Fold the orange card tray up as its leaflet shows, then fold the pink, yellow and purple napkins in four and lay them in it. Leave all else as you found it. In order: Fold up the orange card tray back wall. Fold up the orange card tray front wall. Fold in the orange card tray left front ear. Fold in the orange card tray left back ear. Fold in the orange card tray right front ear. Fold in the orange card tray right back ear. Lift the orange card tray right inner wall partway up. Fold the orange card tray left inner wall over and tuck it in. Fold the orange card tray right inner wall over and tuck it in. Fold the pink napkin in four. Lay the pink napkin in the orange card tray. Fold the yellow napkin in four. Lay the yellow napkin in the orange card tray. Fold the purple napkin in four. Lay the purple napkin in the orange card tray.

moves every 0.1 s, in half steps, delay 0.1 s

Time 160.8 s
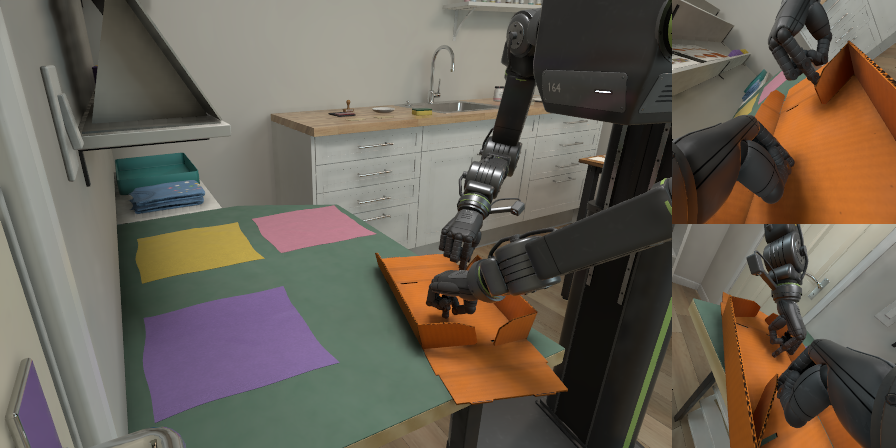C522 R564598428485597479446474420000t518537567i514541605m505536563r492534555l481532550e613565524 L551607403487598517559521422000t518463567i514460605m505464562r492467556l481467551e608519339

R485498519
R485498519
R485498521
R488498522i500501500
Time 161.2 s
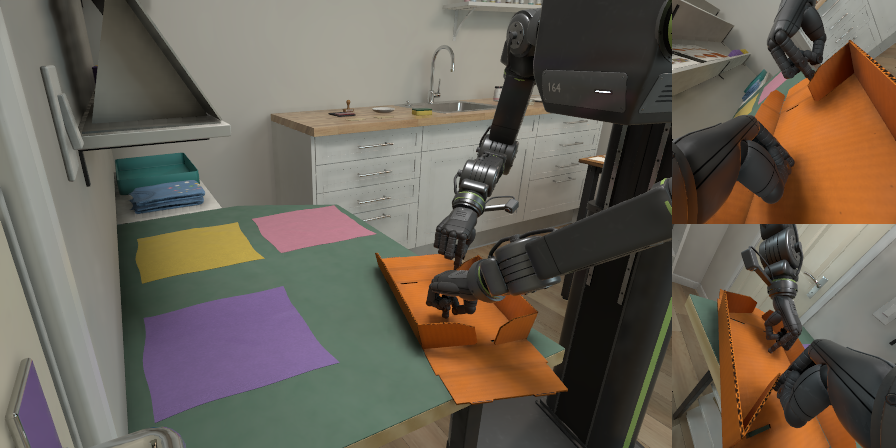C522 R562598431485597479446474420000t518537567i515539604m505536563r492534555l481532550e612564527 L551607403487598517559521422000t518463567i514460605m505464562r492467556l481467551e608519339

R488498522
R488498524
R490498522
R492500524i500501500
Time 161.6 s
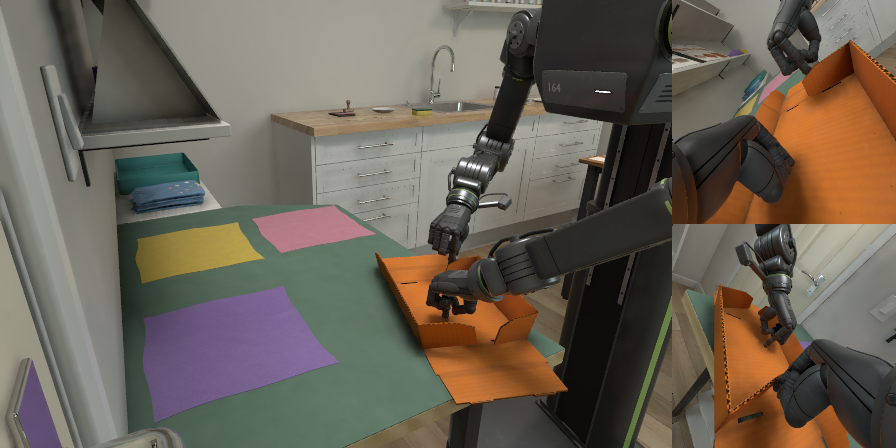C522 R559597435485597479446474420000t518537567i515538604m505536563r492534555l481532550e610563530 L551607403487598517559521422000t518463567i514460605m505464562r492467556l481467551e608519339

R496500523
R498500525i500501500
R498500527i500501500
R498500527
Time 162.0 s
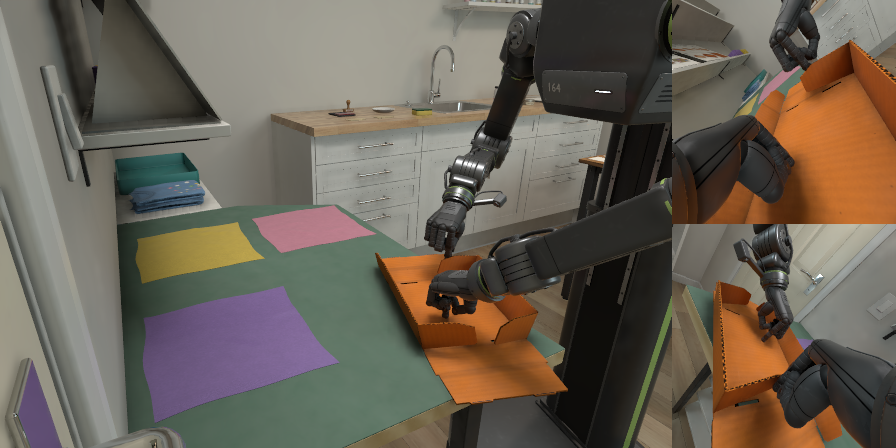C522 R559597439485597479446474420000t518537567i515538604m505536563r492534555l481532550e610561534 L551607403487598517559521422000t518463567i514460605m505464562r492467556l481467551e608519339

R500502526i500501500
R502502524
R504502524
R506502523i500501500
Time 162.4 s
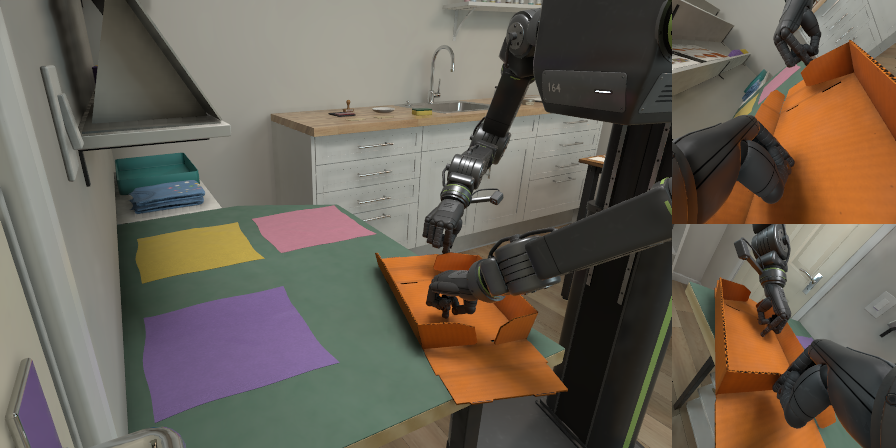C522 R559598444485597479446474420000t518537567i515537604m505536563r492534555l481532550e610559538 L551607403487598517559521422000t518463567i514460605m505464562r492467556l481467551e608519339

R508502523
R508502523
hold
hold
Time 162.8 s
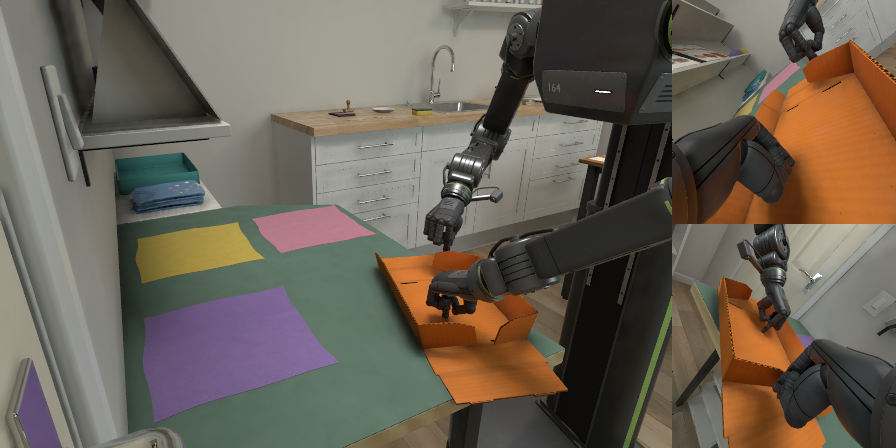C522 R560598448485597479446474420000t517537567i515537604m505536563r492534555l481532550e611557542 L551607403487598517559521422000t518463567i514460605m505464562r492467556l481467551e608519339

R500500502
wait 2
R489496504
R475492508
R454486516
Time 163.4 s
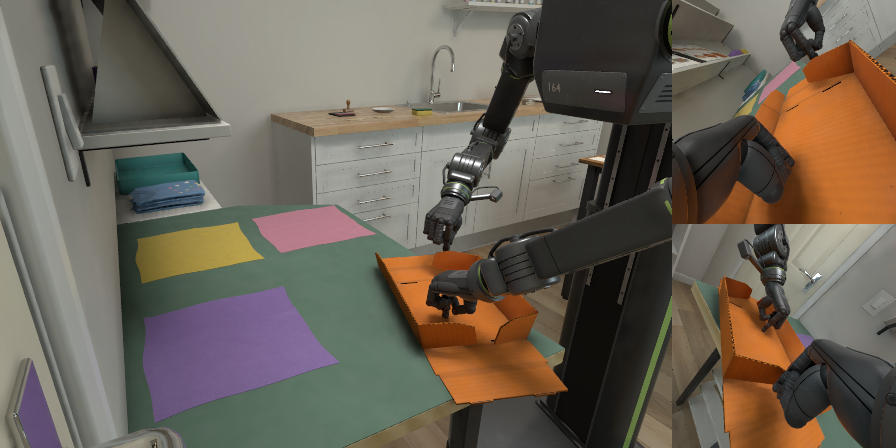C522 R560598448485597479446474420000t517537567i515537604m505536563r492534555l481532550e611556543 L551607403487598517559521422000t518463567i514460605m505464562r492467556l481467551e608519339

R439484521
R428482520
R426482517
R424484507
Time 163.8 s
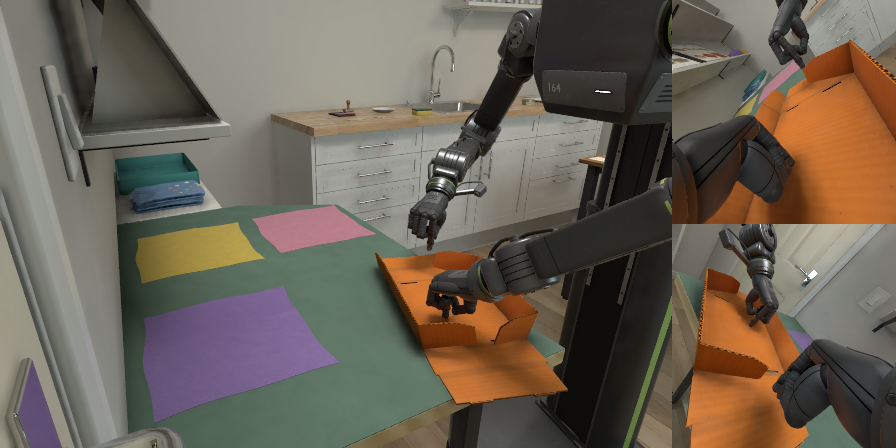C522 R551595451485597479446474420000t517537567i515537604m505536563r492534555l481532550e603554545 L551607403487598517560521422000t518463567i514460605m505464562r492467556l481467551e608519339

R422490497500502500500
R421492491
R423492489
R423492489
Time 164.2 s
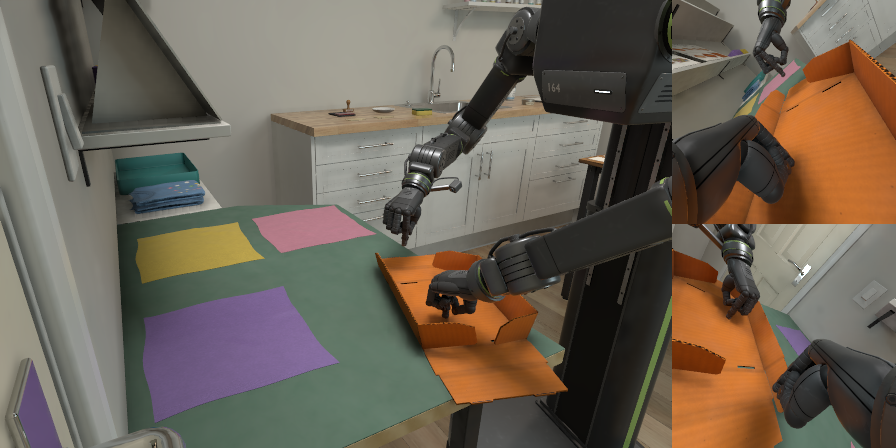C522 R537593452486597479446474420000t517537567i515537604m505536563r492534555l481532550e593552544 L551607403487598517560521422000t518463567i514460605m505464562r492467556l481467551e608519339

R425496490500500500500
R440518492 L502508500
R458540493
R479550493
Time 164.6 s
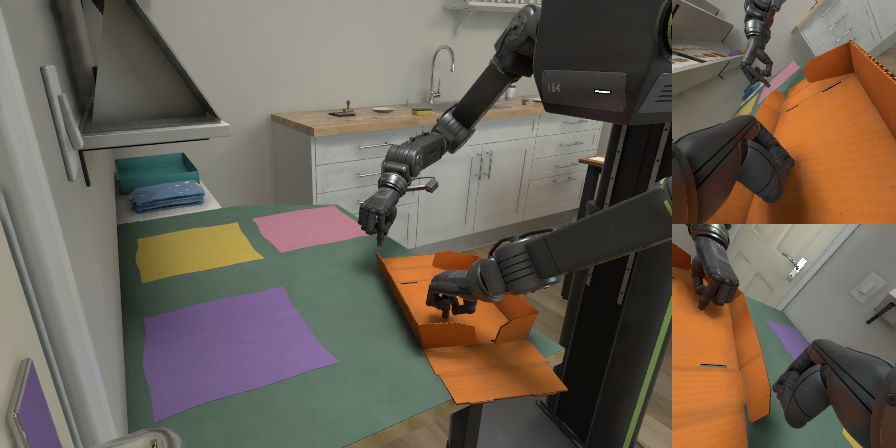C522 R524593450486597479446475420000t517537567i515537604m505536563r492534555l481532550e584551540 L551607403487598517560521422000t518463567i514460605m505464562r492467556l481467551e608519339

R491544495
R498528498
hold
hold
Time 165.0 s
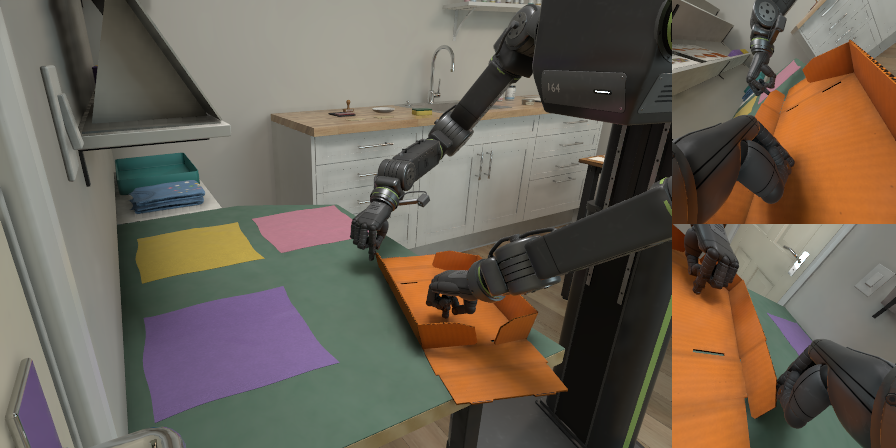C522 R521601449486597479445474420000t517537567i515537604m505536563r492534555l481532550e583552537 L551607403487598517560521422000t518463567i514460605m505464562r492467556l481467551e608519339

L500510500
hold
hold
R513496504
R526494508
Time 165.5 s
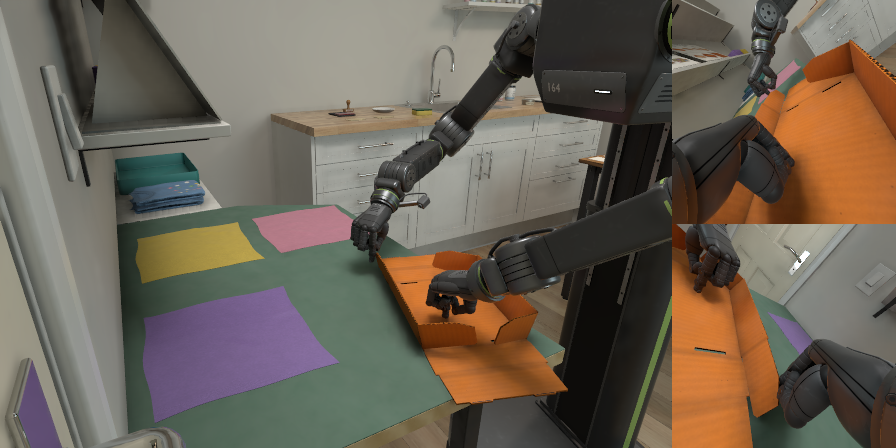C522 R521601449486597479445474420000t517537567i515537604m505536563r492534555l481532550e583552536 L551607404487598517560521422000t518463567i514460605m505464562r492467556l481467551e608519339

R534492510
R538492508
R539492504
R540492497
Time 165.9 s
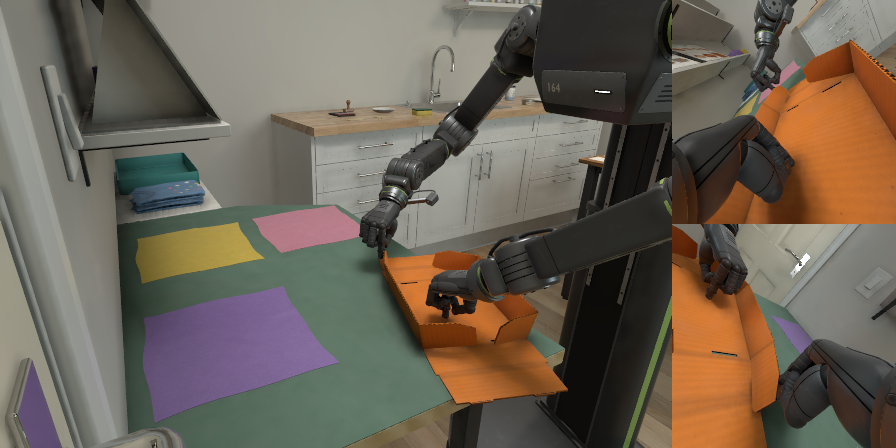C522 R527600451486597479445474420000t517537567i515537604m505536563r492534555l481532550e586552539 L551607404487598517560521422000t518463567i514460604m505464562r492467556l481467551e608519339

R539492493i499502501
R538492487 Li499496501
R538494483i499504501
R535494480i499504501
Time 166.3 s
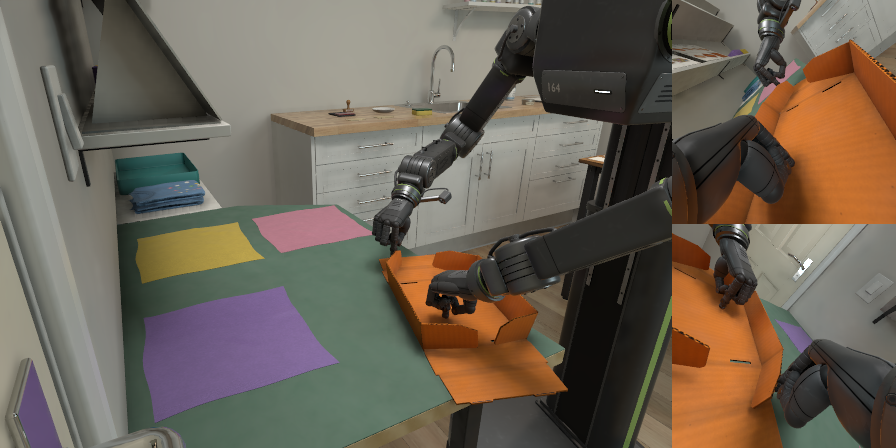C522 R534599449486597479445474420000t518537567i515539604m505536563r492534555l481532550e591554540 L551607404487598517560521422000t518463567i515460604m505464562r492467556l481467551e608519339

R532494476i499504501 Li499495501
R530496475i499505501
R528496471
R525496467i499505501 Li499494502
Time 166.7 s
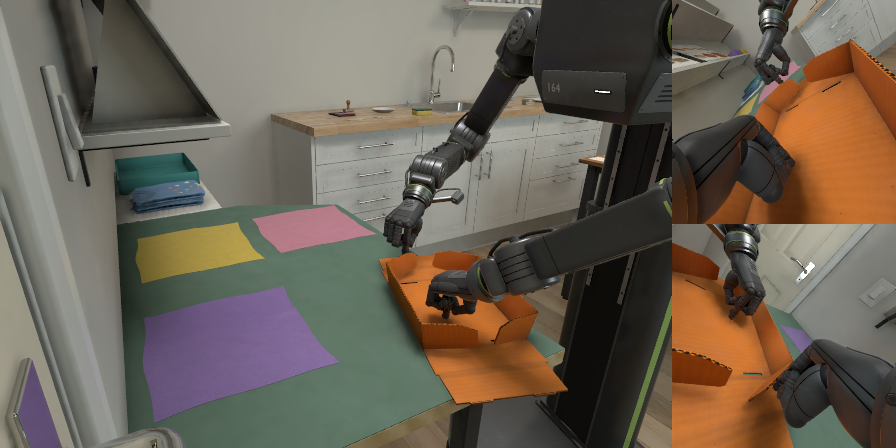C522 R539598445486597479445474420000t518537567i514540604m505536563r492534555l481532550e595556538 L551607404487598517560521422000t518463567i515461604m505464562r492467556l481467551e608519339

R523496466i499504501
R518498464
R514498463 Li499495501
R510500462i499504501
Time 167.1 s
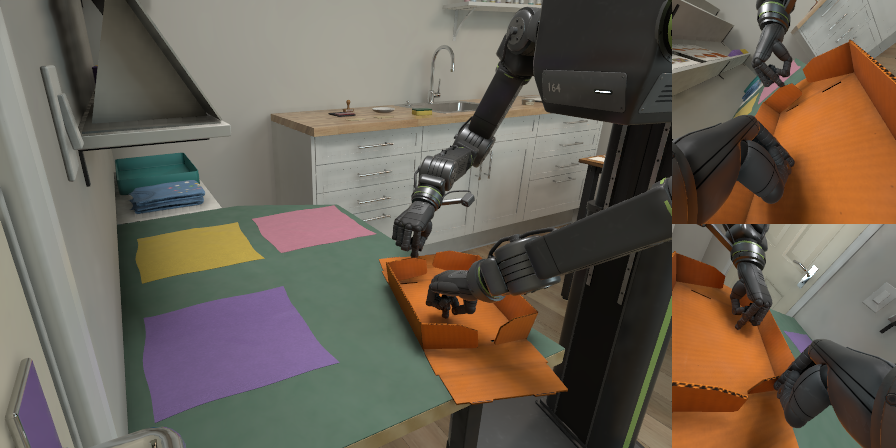C522 R543598439486597479445474420000t518537567i514541605m505536563r492534555l481532550e597559533 L551607403487598517560521422000t518463567i514460605m505464562r492467556l481467551e608519339

R505500461 Li499496501
R501500459 L502508500
R497500460i499504501 Li499495501
R493502461 Li499497501
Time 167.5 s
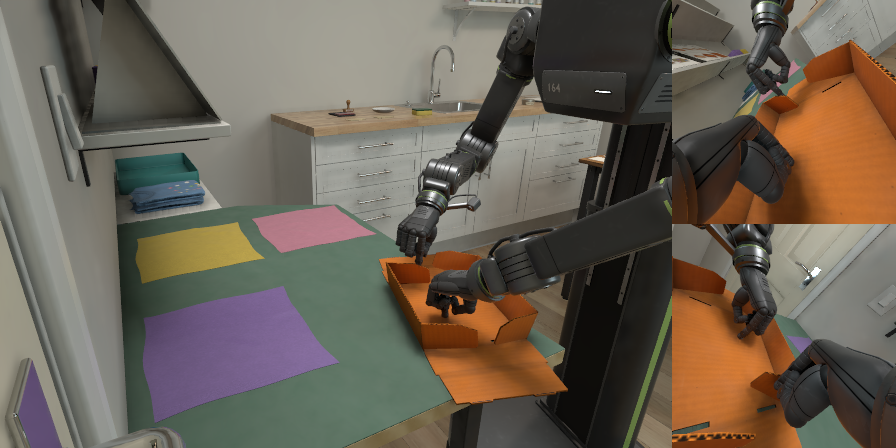C522 R543598432486597479445474420000t518537567i514541605m505536563r492534555l481532550e597561527 L551607403487598517559521422000t518463567i514459605m505464562r492467556l481467551e608519339

R490504463 Li499496501
R486502468 L500510500i499497501
R490500477i499502500 Li499498501
R494500489
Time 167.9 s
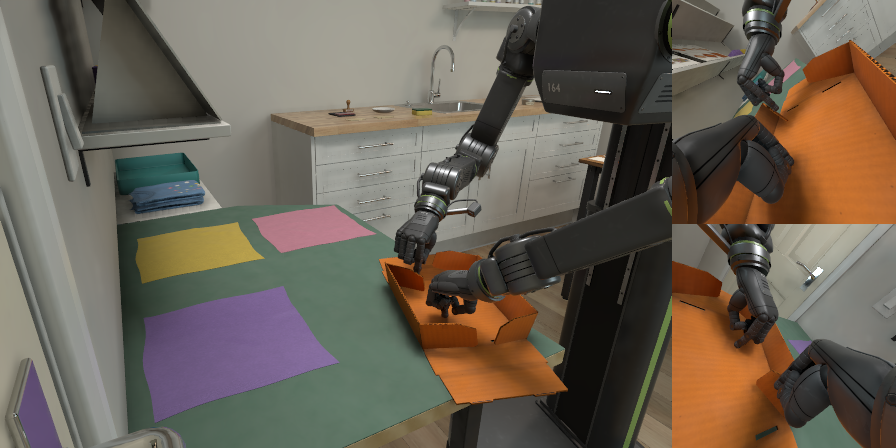C522 R541598426486597479445475420000t518537567i514542605m505536563r492534555l481532550e595563521 L551607403487598517559521422000t518463567i514459604m505464562r492467556l481467551e608519339

L502508500
Li500498501
R500500500i499504501
L500510500i499497501
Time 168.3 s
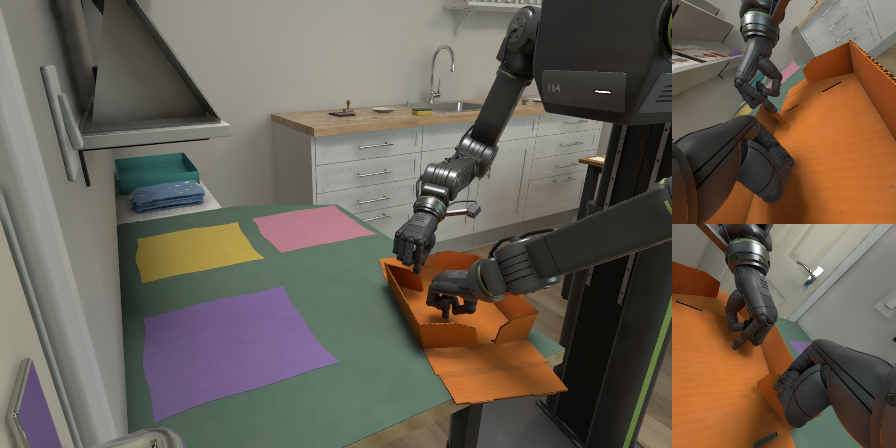C522 R541598425486597479445474420000t518537567i514540605m505536563r492534555l481532550e595563519 L551607403487598517560521423000t518463567i514460605m505464562r492467556l481467551e608519339

hold
Ri499504501 Li499497501
R500500502i499504501 L500508500
R503500508
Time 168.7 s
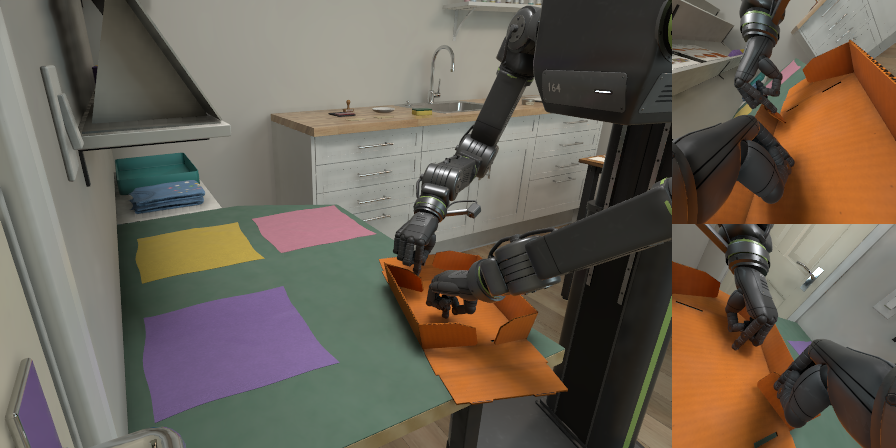C522 R541598425486597479445474420000t518537567i514541605m505536563r492534555l481532550e595563519 L551607403487598517560521422000t518463567i514460605m505464562r492467556l481467551e608519339

R507498515
R512498522498498502500
R512498524
R510500525i500501500
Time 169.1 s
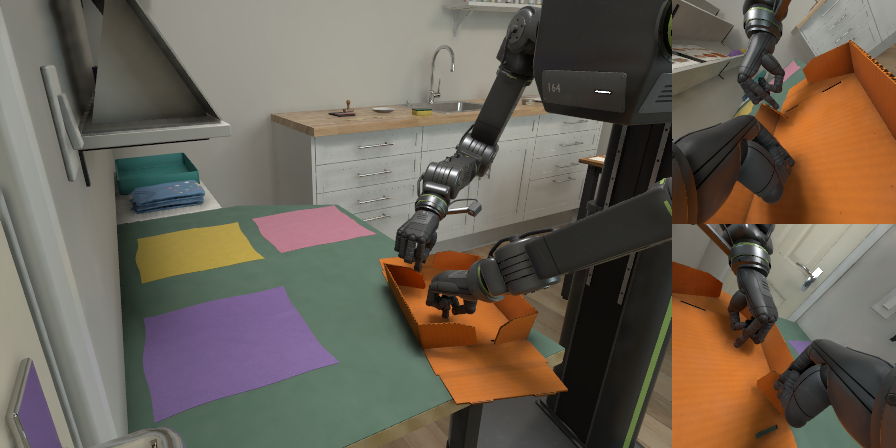C522 R542598428485596478446474420000t518537567i514541605m505536563r492534555l481532550e596563521 L551607403487598517559521422000t518463567i514460605m505464562r492467556l481467551e608519339

R506498523500500500500i500499500
R504498524 L502510500
R504498526
R502498526
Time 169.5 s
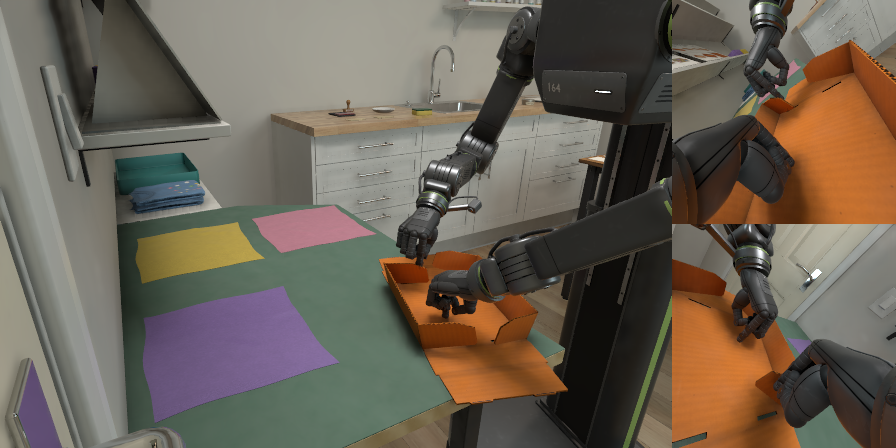C522 R543598432485596478446473420000t518537567i514540605m505536563r492534555l481532550e597562525 L551607403487598517560521422000t518463567i514460605m505464562r492467556l481467551e608519339

R500500526
R498500525 L500508500
R498500525
R496500525 Li499498501
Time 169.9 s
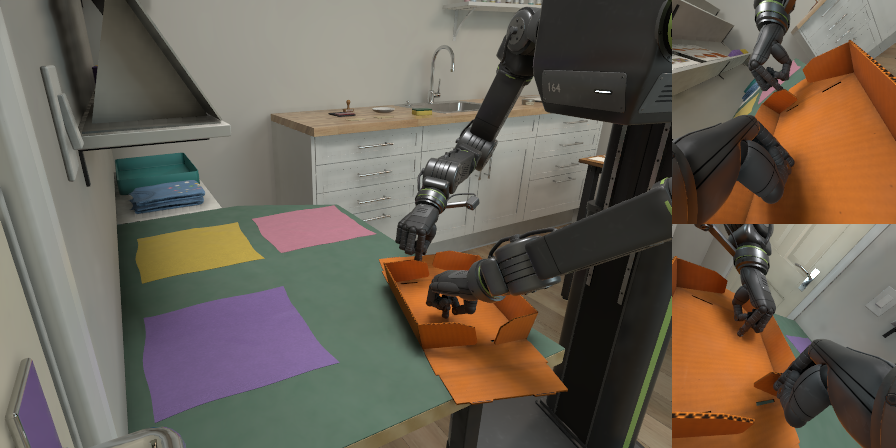C522 R544597436485596478446473420000t518537567i514540605m505536563r492534555l481532550e598561530 L551607403487598517559521422000t518463567i514460605m505464562r492467556l481467551e608519339

R494500525
R492502526
R490502524 L502510500i500498501
R490502522 Li500499500
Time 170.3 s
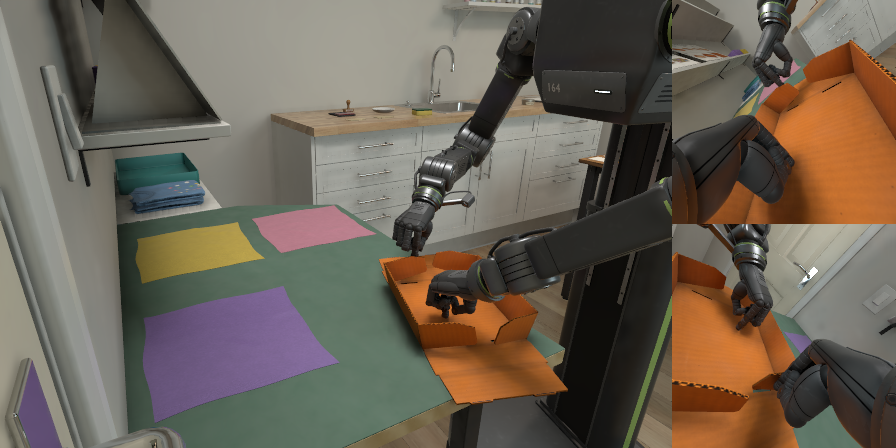C522 R542598440485596478446473420000t518537567i514540605m505536563r492534555l481532550e597559534 L551607404487598517559521422000t518463567i514460605m505464562r492467556l481467551e608519339

R487500520
R487500520 L502508500i499498501
R487502520
R490502514 L502508500
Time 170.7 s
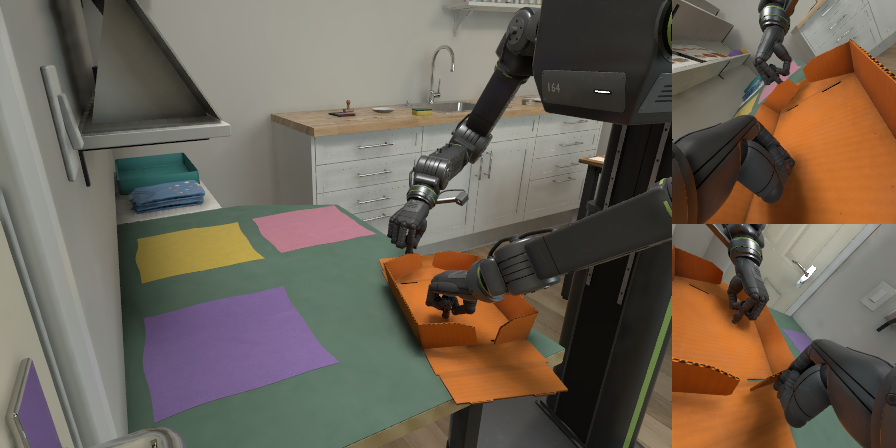C522 R540598444485596478446473420000t518537567i514540605m505536563r492534555l481532550e596557537 L551607404487598517560521422000t518463567i514460604m505464562r492467556l481467551e608519339

Li499497501
Li499498501
hold
hold
R504498513498496500500
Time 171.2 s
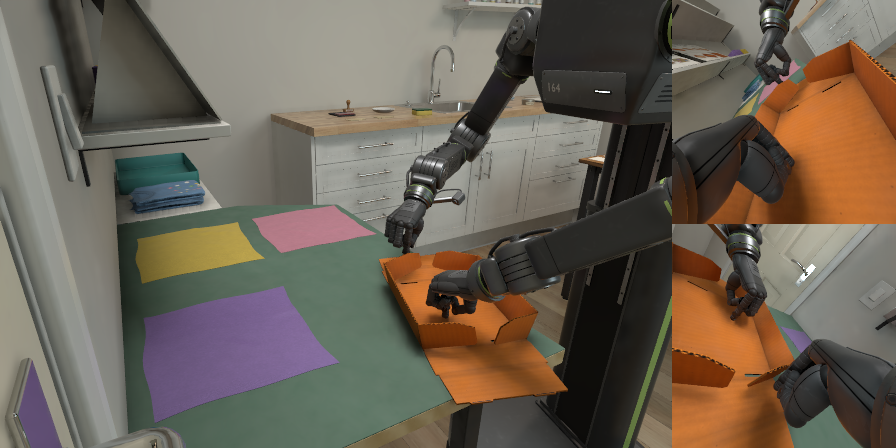C522 R539598445485596478446474420000t518537567i514540605m505536563r492534555l481532550e595556538 L551607403487598517560521423000t518463567i514460605m505464562r492467556l481467551e608519339

R511494529496490503500 Li500499500
R518492548494482503500
R524490559492476503500 Li499498501
R530494556489470504500 L502510500i499496501
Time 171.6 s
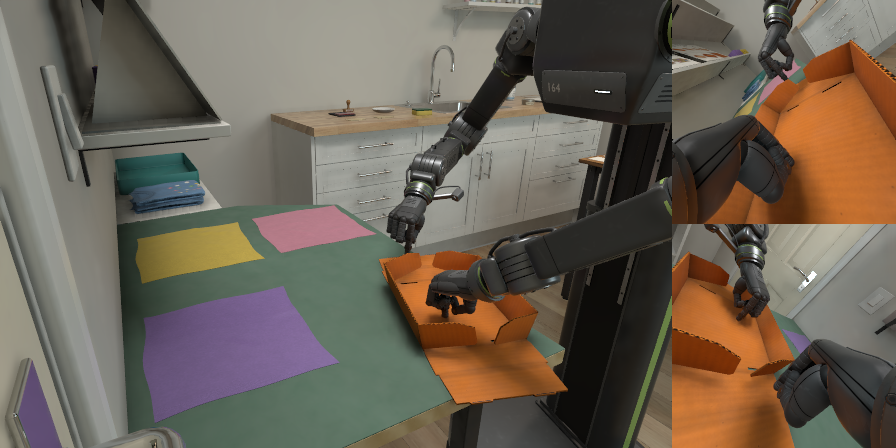C522 R541597451485596475452471417000t518537567i514540605m505536563r492534555l481532550e594553544 L551607404487598517560521423000t518463567i514460604m505464562r492467556l481467551e608519339

R536498545488464502500
R541500536486460502500 Li499497501
R540502530486462500500 Li499495502
R531504525488470500500 Li500499500
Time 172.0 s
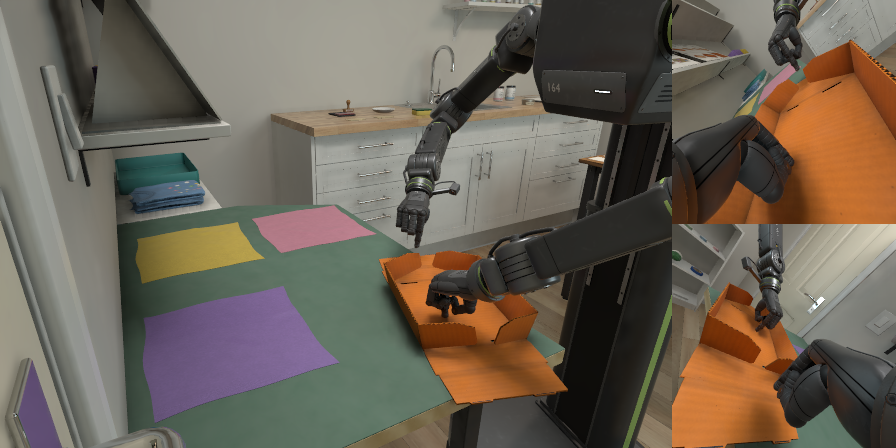C522 R548597457490593465472464411000t518537567i514540605m505536563r492534555l481532550e587539556 L551607404487598517560521423000t518463567i514459604m505464562r492467556l481467551e608519339

R519506529492478501500e383386489 Li499498500
R514504532496484501500e405404480
R519502529496480501500e432426479 Li500499500
R529502528494474499500e443440475
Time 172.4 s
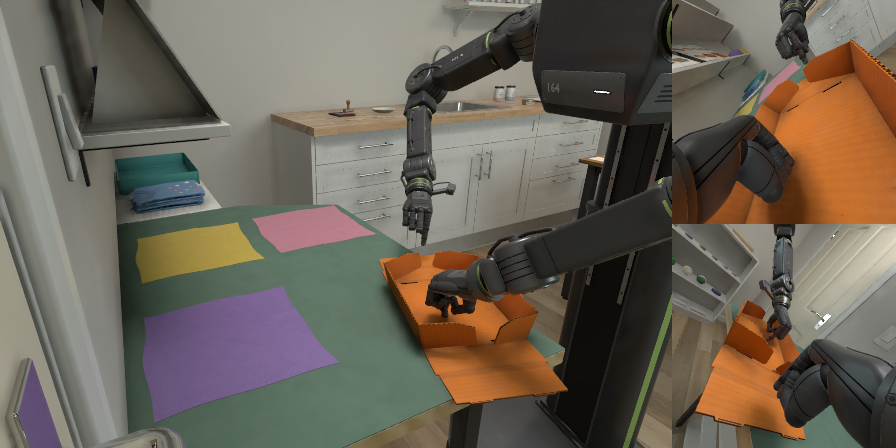C522 R552597462493591459484459410000t518537567i514540605m505536563r492534555l481532550e569521556 L551607404487598517560521422000t518463567i515460604m505464562r492467556l481467551e608519339

R535502529492468501500e455454475 Li500500501
R533502525492468499500e468468479 Li500501500
R526502520494474499500 Li500502499
R516502511496482499500 Li500502499
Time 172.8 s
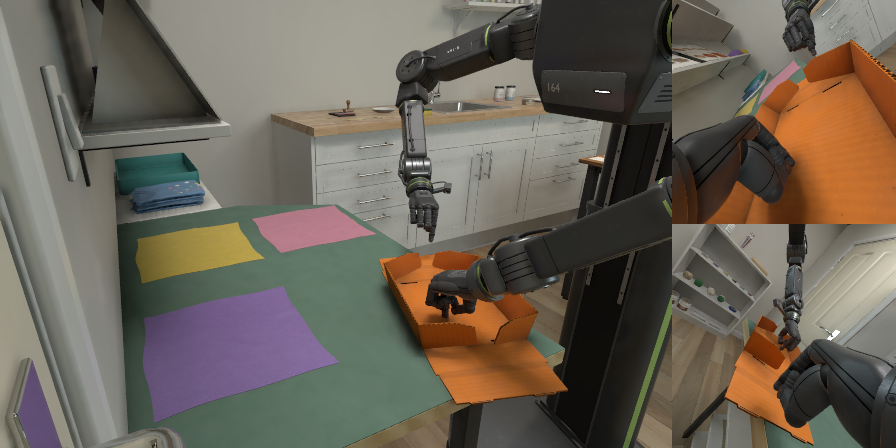C522 R557597466500589454500454411000t518537567i514540605m505536563r492534555l481532550e561513553 L551607404487598517560521423000t518463567i515460604m505464562r492467556l481467551e608519339

R509502505 Li500501500
Li501504499
Li500502499
Li501504498
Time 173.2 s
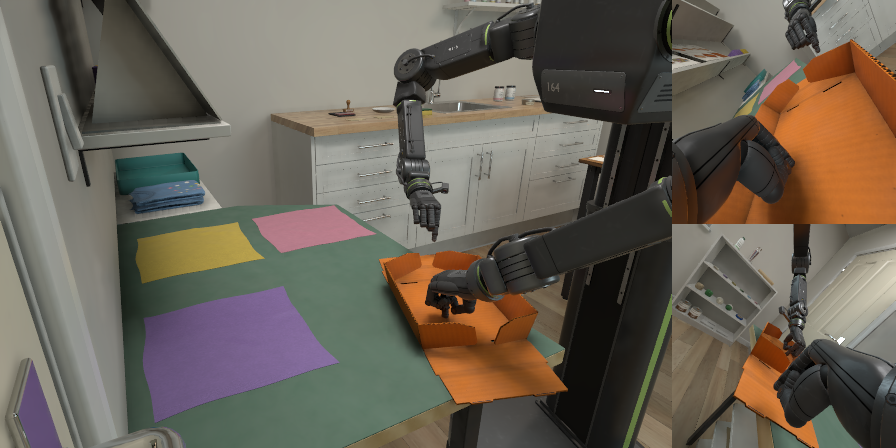C522 R559598467503588453504453412000t518537567i514540605m505536563r492534555l481532550e559511552 L551607404487598517560521423000t518463567i515461604m505464562r492467556l481467551e608519339

Li501505498
hold
Li500504498
R504498497 Li501506497
hold
Li501505498
hold
Li501506497
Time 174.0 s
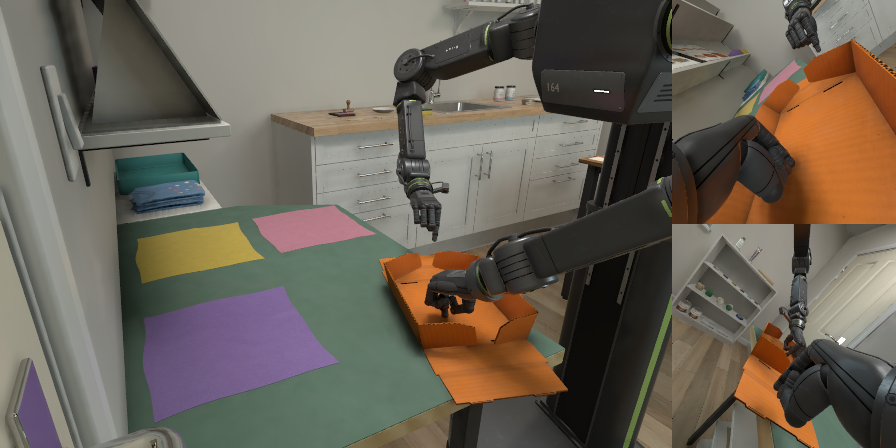C522 R559598467503588453504453412000t518537567i514540605m505536563r492534555l481532550e559511552 L551607404487598517560521423000t518463567i515461604m505464562r492467556l481467551e608519339

Li501507497
Rt500500503i500503501
Rt499497517i498516503 Li501508497
Rt497482533i498533503 Li502509496
Rt496462533i499538500 Li502510495
Rt497458521i500536496l501500500 Li502510495
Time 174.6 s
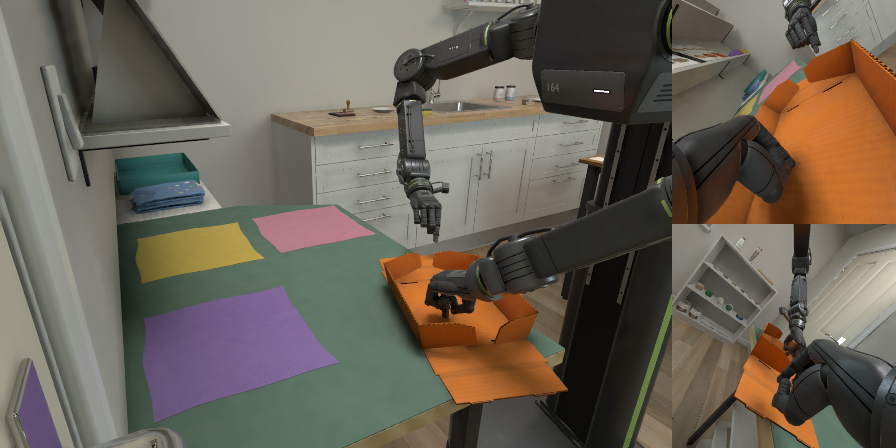C522 R559598467503588453504453412006t516530591i513561608m505536563r492534555l481532550e559511552 L551607404487598517560521423000t518463567i515462604m505464562r492467556l481467551e608519339

Rt498467505 Li502511495
Li502510495
Rt499493498
Li502509495
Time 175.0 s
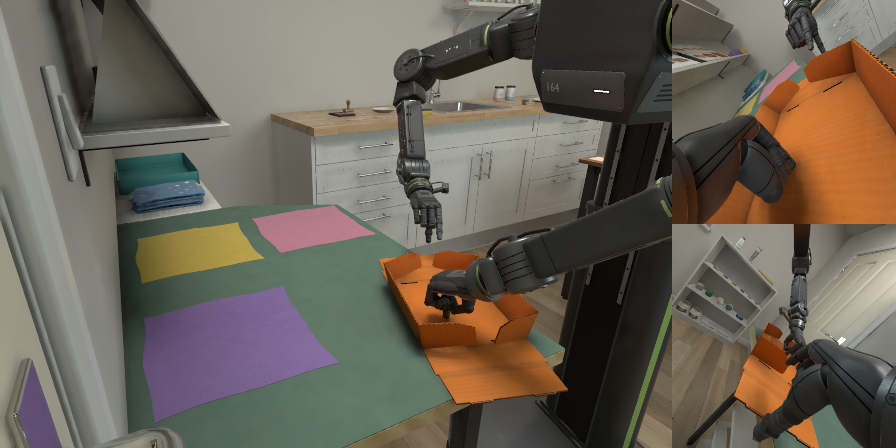C522 R559598467503588453504453412058t513491604i513587605m505536563r492534555l482532550e559511552 L551607404487598517560521423000t518463567i515464603m505464562r492467556l481467551e608519339

hold
hold
Li501505497
Li501504498
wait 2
Li501503498
Rt500507502i500497501 L504510497
R502504498t500511499i499493499 Li501503499
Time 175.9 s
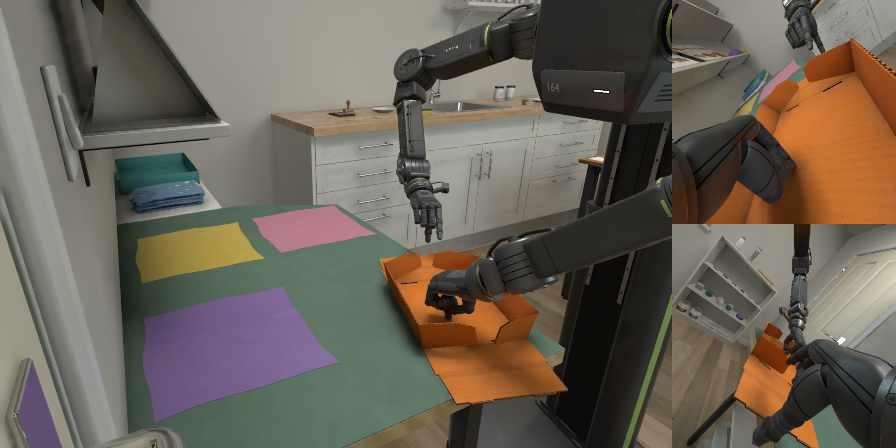C522 R559598467503588453504453412060t512489603i513587605m505536563r492534555l482532550e559511552 L551607404487598517560521423000t518463567i516467601m505464562r492467556l481467551e608519339

R502508498t500514493i499488492 Li500502499
R502512498t500513488i500489489e506516501 Li500502499
R500516498t500510488i500490487
R500520500t500504498i500499500 Li497499499
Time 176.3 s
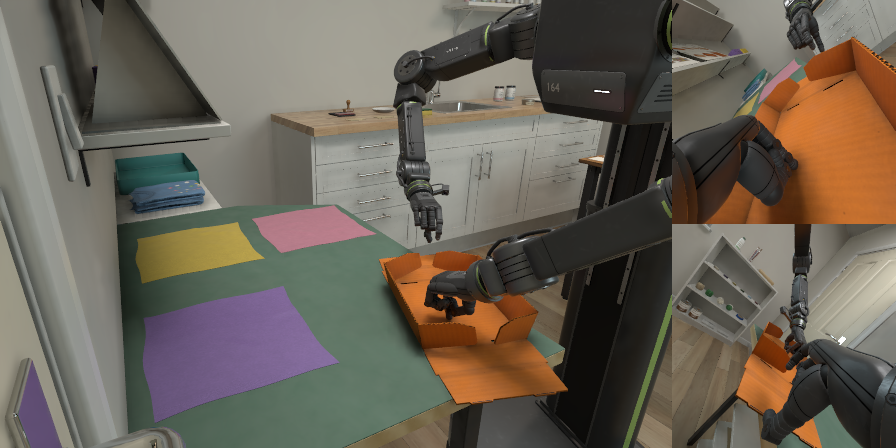C522 R559599467503588453505453412036t513506596i512573597m505536563r492534555l482532550e560513552 L551607403487598517560521423000t517465568i518467602m505464562r492467556l481467551e608519339

R502522500t500509499i501491499m500500498r500500499l500500498 Li496498500
R502522498t500502498i500497498m500500499r500500501l500500499
R501522496i500499495m501500500r500500501 Li498499501
R499520496t500499497i500502497m500500501r500500501l500500501 L501508496i497496502
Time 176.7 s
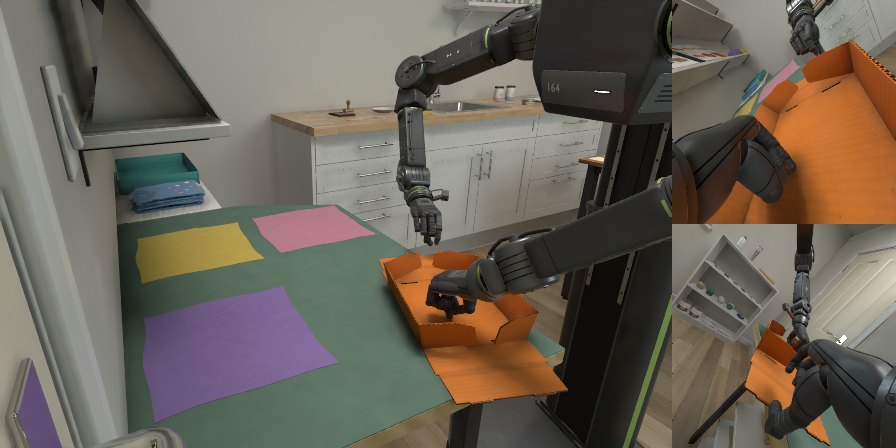C522 R559603467503588453505453412026t513513592i513566593m505536561r492534555l482532549e560516551 L551607404487598517560521422000t518463567i516468601m505464562r492467556l481467551e608519339

R500522498i500500499
R502522498 Li498498500
R500522498i500499500 Li498498500
R500522500 Li497497500
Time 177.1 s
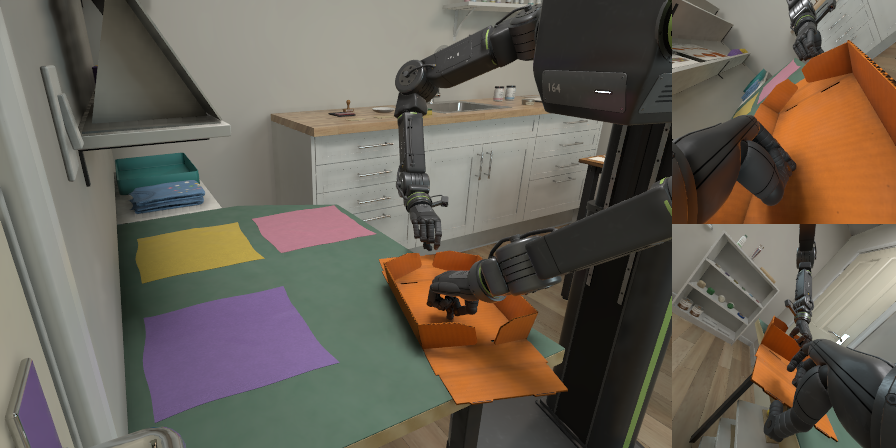C522 R559607466503588453505453412027t513512590i513567592m505536562r492534556l482532550e560519549 L552607403488598517560521422000t518464568i516467602m505464562r492467556l481467551e608519339

R500522500500502502500 Li497496501
R502518498 Li497495501
R502514498 Li496494501
Li496493502
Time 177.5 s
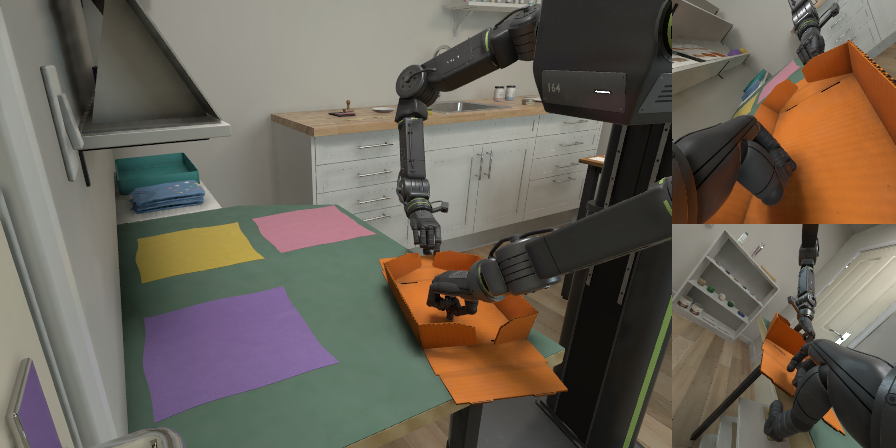C522 R559610466502588453504453412027t513512590i513567592m505536562r492534556l482532550e560521548 L552607404488598517560521422000t518465568i516467602m505464562r492467556l481467551e608519339

R500504500
Li495492502
Li495491502
hold
Li494490503
Li494490503
L498510500i494489503
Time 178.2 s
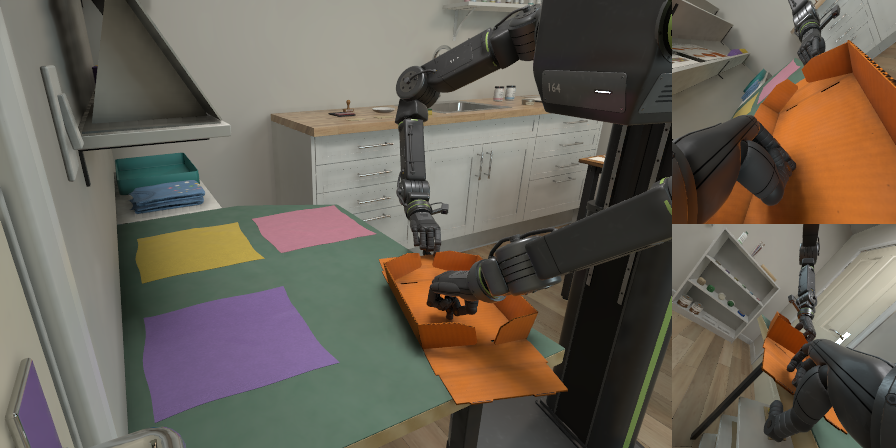C522 R559611466502588453504453412027t513512590i513567592m505536562r492534556l482532550e560522547 L552607403488598517560521422000t518464568i515466602m505464562r492467556l481467551e608519339

Li493488503
Li493487503
R500500502 L498508500
L498508500i493486503
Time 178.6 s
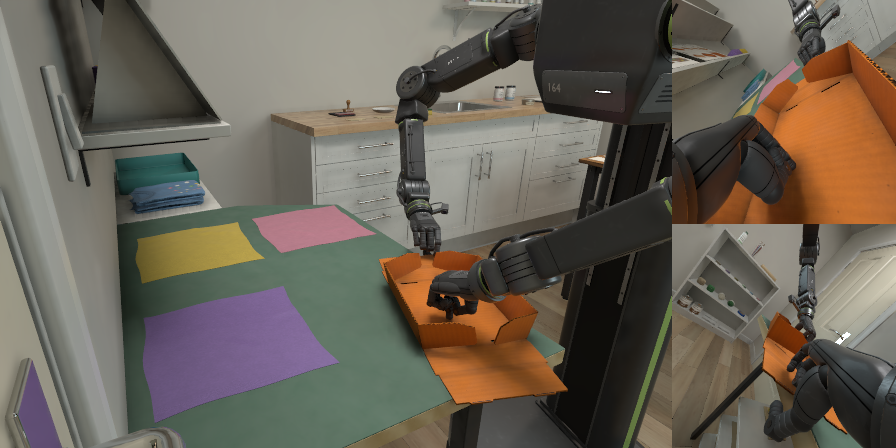C522 R559611466502588453504453412027t513512590i513567592m505536562r492534556l482532550e560522547 L552607403488598517560521422000t518464568i515465603m505464562r492467556l481467551e608519339

Li493487503
Li492486503
R500500500 Li492486503
Li492484503
R501500494 Li491483503
R501500484
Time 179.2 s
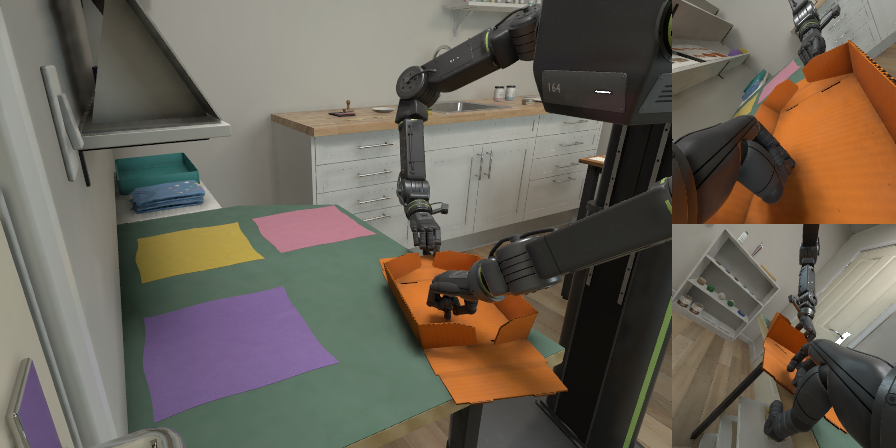C522 R559611466502588453504453412027t513512590i513567592m505536562r492534556l482532550e560522547 L551607403487598517560521422000t518463567i515462604m505464562r492467556l481467551e608519339

R504500473 Li491485502
R505500467500498500500 Li492487501
R505498467
R505492469502498500500
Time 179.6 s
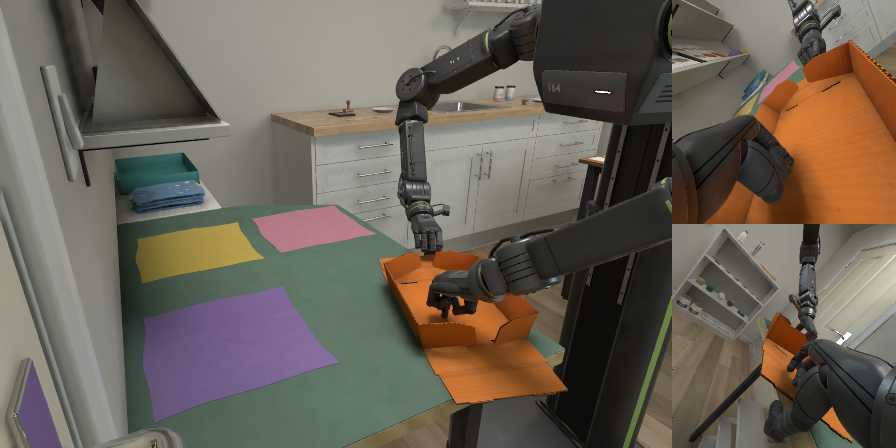C522 R559611463502588453504453412027t513512590i513567592m505536562r492534556l482532550e560524545 L551607403487598517560521422000t518463567i514457606m505464562r492467556l481467551e609519339

R504484477
R501476484502500500500 Li493491500
R499470492502500500500 Li493492500
R497464494504500499500 Li494492500
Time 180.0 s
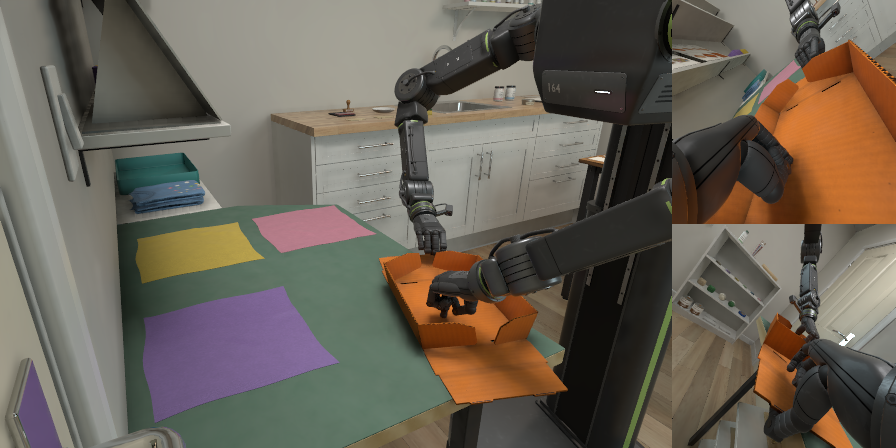C522 R560609458502589454505454411027t513512590i513567592m505536562r492534556l482532550e559524544 L551607403487598517559521422000t518463567i514455606m505464562r492467556l481467551e609519339

R497464494 Li494493500
R494464491504500499500 Li494494500
R494466489
R494466487504500501500t500501500 Li495494500
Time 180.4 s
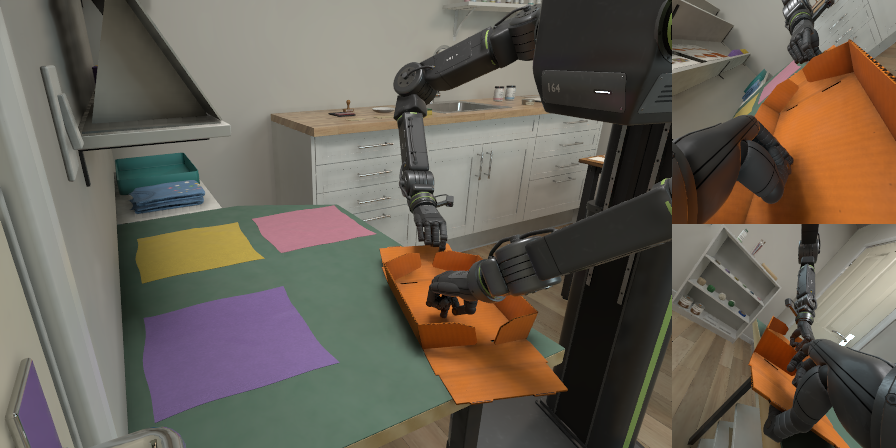C522 R559603457503590456505456410027t513512591i513567592m505536562r492534556l482532550e558520546 L551607403487598517560521422000t518463567i514456606m505464562r492467556l481467551e609519339

R495468485 Li495496500
R495466483504500501500
R495468481 Li496497500
R494468479504500499500
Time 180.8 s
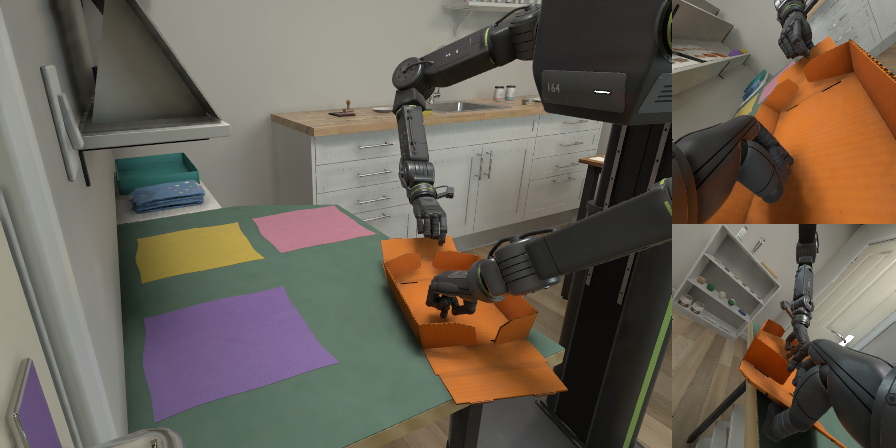C522 R558598455502591458505458409028t514511591i513567592m505536562r492534556l482532550e558517547 L551607403487598517560521423000t518463567i514457605m505464562r492467556l481467551e609519339

R496470476 Li496497500
R498472474504500499500t499501499 Li496497500
R497474472 L502510500i496498500
R497476472504500501500
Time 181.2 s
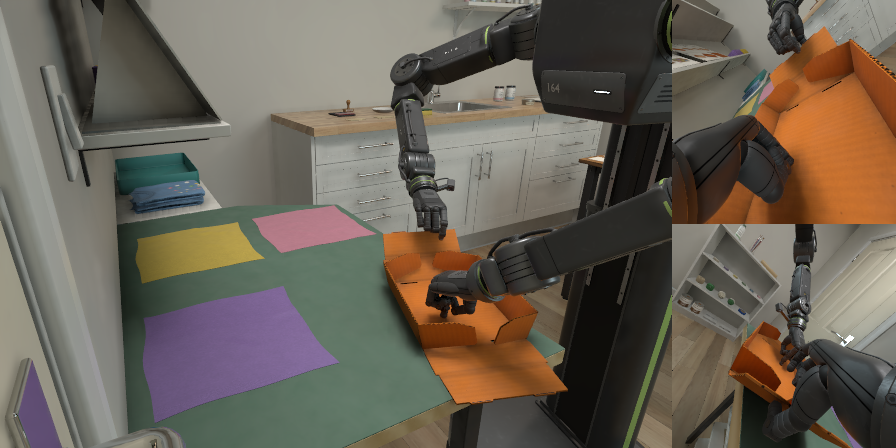C522 R557593451502592460505460409027t514511591i513567592m505536562r492534556l482532550e556515546 L551607403487598517560521423000t518463567i514457605m505464562r492467556l481467551e608519339

R497478470504500501500
R497480468 Li497498500
R496482466504500499500 Li497499500
R498484466
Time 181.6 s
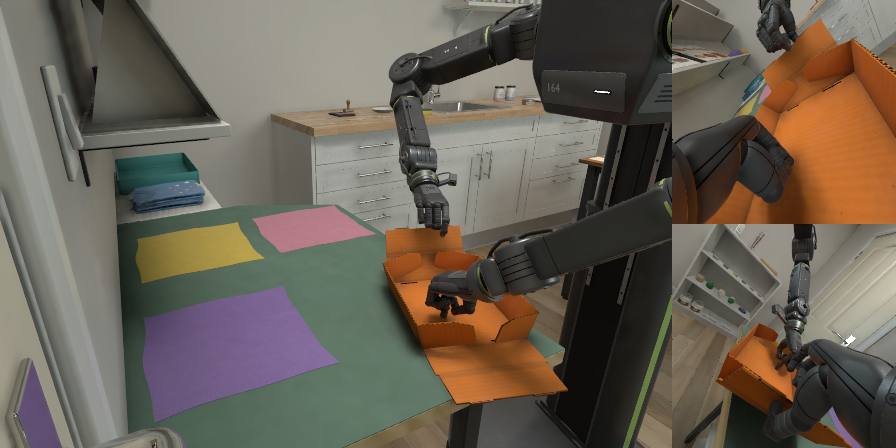C522 R556589446502592462505462408027t514512590i513567592m505536562r492534556l482532550e555515544 L551607403487598517560521423000t518463567i514458605m505464562r492467556l481467551e609519339

R498484466504500499500t499501500
R498486464504500501500
R500488464 Li497500500
R502492463504500501500
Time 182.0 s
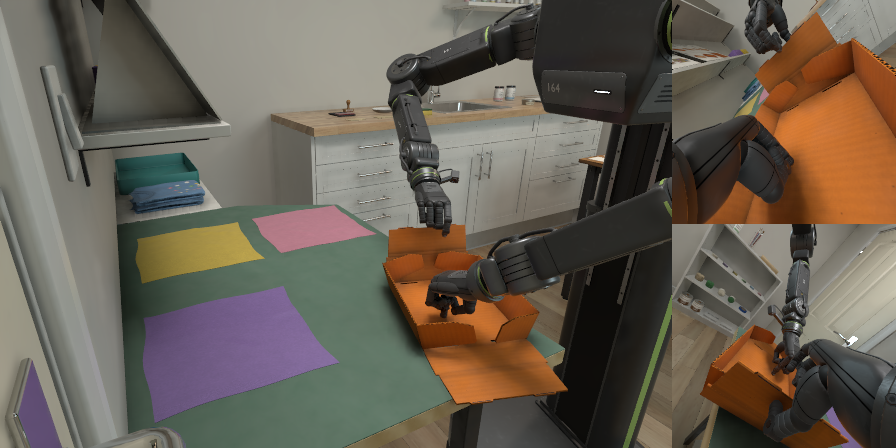C522 R556586440502593464505464407027t513512591i513567592m505536562r492534556l482532550e553515540 L551607403487598517560521423000t518463567i514457605m505464562r492467556l481467551e609519339

R504494465 L502508500i498501499
R506496464
R505496469 Li498501499
R505500481 Li498503499
